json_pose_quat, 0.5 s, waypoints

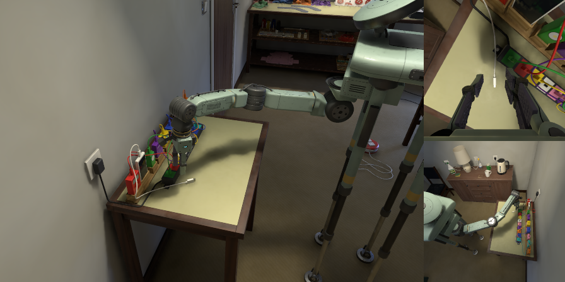R 699 504 101, 8 4 -100, 72 -69 3, 44. Base. Camera 200 1275 872, 35 -73 -58, -90 -43 0
{"arm": {"position": [0.699, 0.504, 0.101], "rotation": [0.004, -0.919, -0.391, -0.044], "gripper": 0.044}, "base": [0.000, 0.000, 0.000]}

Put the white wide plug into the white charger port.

{"arm": {"position": [0.691, 0.493, 0.059], "rotation": [-0.005, -0.914, -0.406, 0.016]}}
